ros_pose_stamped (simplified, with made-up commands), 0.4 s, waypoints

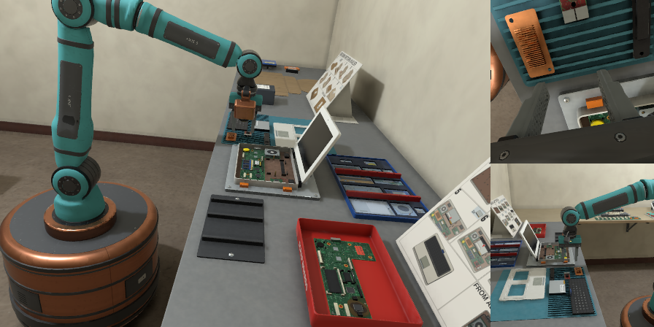R 237 575 48, 0 0 -100, 36 93 0, 55. Camera 1367 155 478, -84 33 -43, 32 94 9
pose: {position: {x: 0.2373, y: 0.5747, z: 0.0483}, orientation: {x: 0.184, y: 0.983, z: 0.000, w: 0.002}}
gripper: {position: 0.0550}

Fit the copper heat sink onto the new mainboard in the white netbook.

pose: {position: {x: 0.1852, y: 0.5507, z: 0.0379}, orientation: {x: 0.178, y: 0.984, z: 0.000, w: 0.001}}
